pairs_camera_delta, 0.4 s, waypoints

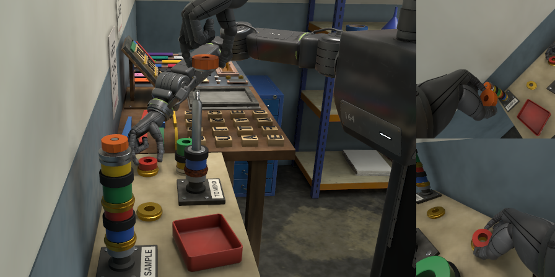R -140 48 1064, 19 96 -19, -93 12 -33, 27, tips 12 12 104, 11 67 105, 5 37 53, -8 34 47, -18 34 43. L -4 -113 657, -3 92 39, 100 3 1, 20, tips 13 -17 104, 12 -61 105, 5 -37 53, -8 -36 47, -18 -35 42. Base. Camera 1346, 3 -92 -39

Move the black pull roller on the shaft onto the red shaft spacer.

R: position x=+27 y=-53 z=-35 rotation rx=-0.1 ry=-0.1 rz=+0.1 grip=+14 thumb thumb_x=+1 thumb_y=-10 thumb_z=+0 index index_x=+0 index_y=+9 index_z=+0 middle middle_x=+0 middle_y=+0 middle_z=+6 ring ring_x=+0 ring_y=-1 ring_z=+5 little little_x=+0 little_y=-1 little_z=+4 | L: position x=+0 y=+0 z=+0 grip=-15 thumb thumb_x=+2 thumb_y=-22 thumb_z=-6 index index_x=+4 index_y=+21 index_z=-6 middle middle_x=+0 middle_y=+0 middle_z=+0 ring ring_x=+0 ring_y=+1 ring_z=+1 little little_x=+0 little_y=+0 little_z=+0 | base forward=+0 left=+0 turn_left=+0.0
